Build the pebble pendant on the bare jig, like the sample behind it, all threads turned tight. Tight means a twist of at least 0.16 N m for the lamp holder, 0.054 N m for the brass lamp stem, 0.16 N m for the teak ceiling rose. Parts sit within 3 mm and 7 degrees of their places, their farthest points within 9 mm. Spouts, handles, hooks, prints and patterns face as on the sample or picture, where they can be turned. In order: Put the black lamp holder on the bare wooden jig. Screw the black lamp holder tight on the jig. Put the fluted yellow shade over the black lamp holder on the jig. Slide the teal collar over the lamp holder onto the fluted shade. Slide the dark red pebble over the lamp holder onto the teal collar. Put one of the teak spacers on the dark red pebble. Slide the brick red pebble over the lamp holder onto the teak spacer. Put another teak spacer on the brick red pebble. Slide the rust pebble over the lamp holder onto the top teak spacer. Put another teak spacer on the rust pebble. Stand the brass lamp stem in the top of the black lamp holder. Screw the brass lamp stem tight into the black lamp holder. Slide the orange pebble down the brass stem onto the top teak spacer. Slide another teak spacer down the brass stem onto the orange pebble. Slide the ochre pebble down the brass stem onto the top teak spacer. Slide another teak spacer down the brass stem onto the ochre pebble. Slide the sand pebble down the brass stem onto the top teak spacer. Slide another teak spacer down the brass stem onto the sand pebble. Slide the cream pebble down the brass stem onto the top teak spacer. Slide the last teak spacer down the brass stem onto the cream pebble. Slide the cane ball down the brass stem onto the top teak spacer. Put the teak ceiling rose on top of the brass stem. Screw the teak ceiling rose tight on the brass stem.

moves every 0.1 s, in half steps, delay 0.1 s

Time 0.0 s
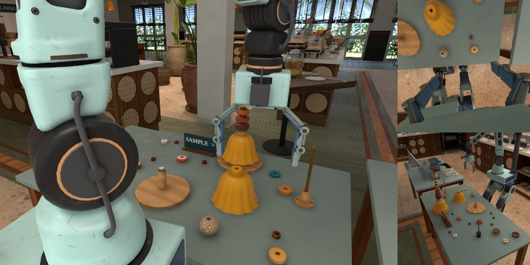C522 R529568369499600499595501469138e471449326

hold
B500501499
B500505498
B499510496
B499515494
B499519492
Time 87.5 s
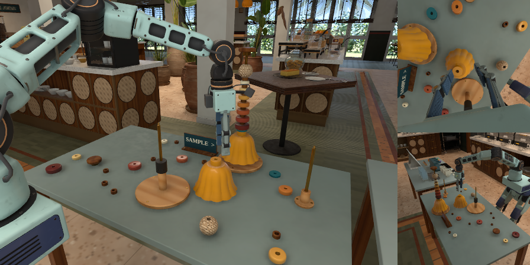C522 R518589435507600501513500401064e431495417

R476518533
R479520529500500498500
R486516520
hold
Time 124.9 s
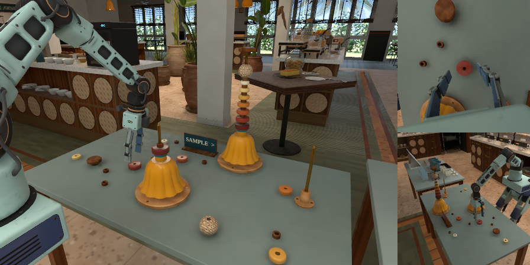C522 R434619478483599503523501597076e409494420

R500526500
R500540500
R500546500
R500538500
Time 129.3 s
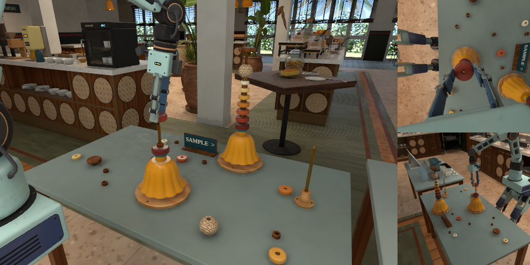C522 R469564436483598503520501598053e418460384

R500514500
R498512500
R500512500
R500514500
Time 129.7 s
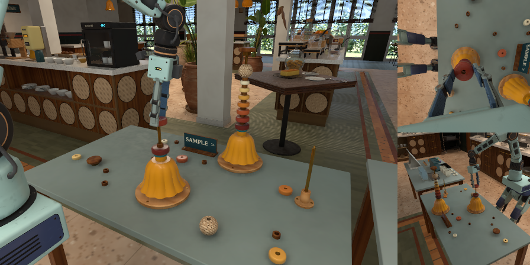C522 R469567436483598503520501598053e418461385

R500520500
R500536500
R500550500
R500554500
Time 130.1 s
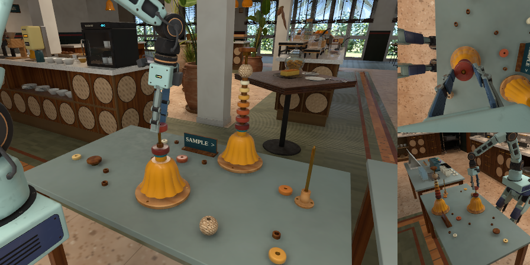C522 R469575436482598502520501598053e420463388

R500550500e505518526
R500536500
R500522500
hold
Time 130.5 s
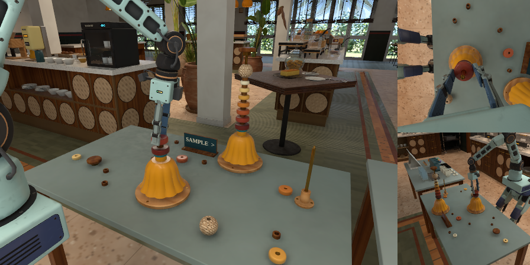C522 R469583436483598503520501598053e421465392

hold
R500502500500500500510
R500502500500500500508
hold
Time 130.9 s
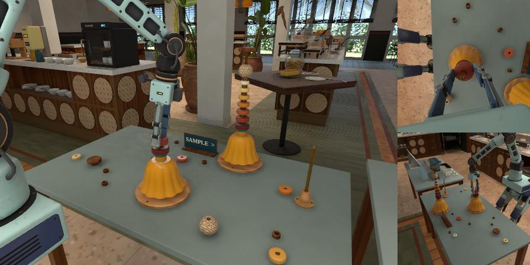C522 R469583436483598503520501598061e421466392

hold
R498498500500500500513
R484500502
R466506504
R440522507500500496500
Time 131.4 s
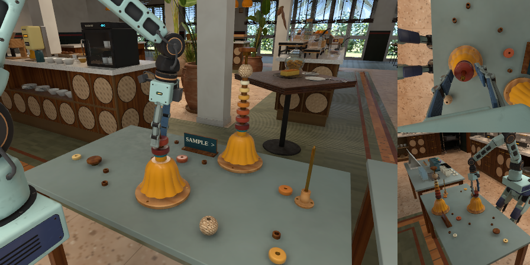C522 R467584436483598503520501598074e419465392

R420538507499500494500
R404554509497502490500e446498504
R397566512497502488480e439508515
R397572514497502490500e440516521
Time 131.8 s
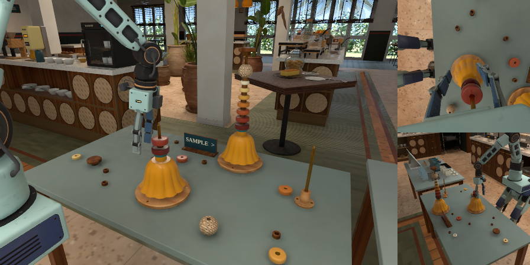C522 R449593438488599501521501598074e408464392

R399574513499502490471e441524527
R400576519499502490500e437532533
R402576523499500490500e436540539
R417570528499500492500e442544539
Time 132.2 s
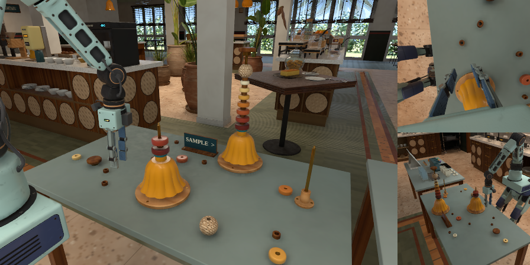C522 R430607441496600500522501598044e398469397

R435558528499500494500e453542533
R460538523e472532523
R476524517
R489512509
